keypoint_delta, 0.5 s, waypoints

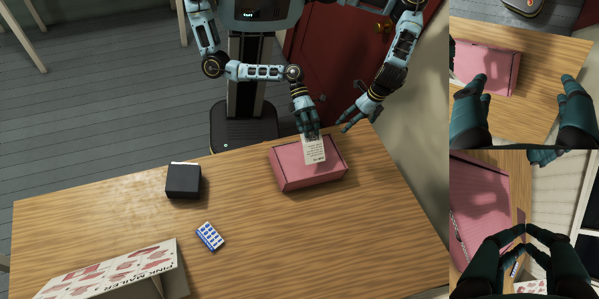R 308 958 620, 24 41 -88, 10 -91 -39, 0, tips 19 -4 131, 19 8 131, -19 8 131, -19 -4 130. L 474 946 664, -13 99 -6, 90 14 42, 112, tips 19 66 131, 19 -66 131, -19 -66 131, -19 66 131. Base. Camera 1140, 0 87 50, 100 0 0

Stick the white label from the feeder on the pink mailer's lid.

R507531482t500530477i500457461m500458463r500539465 L471526425537484499523520529t500499500i500500500m500500500r500500500 B500500500
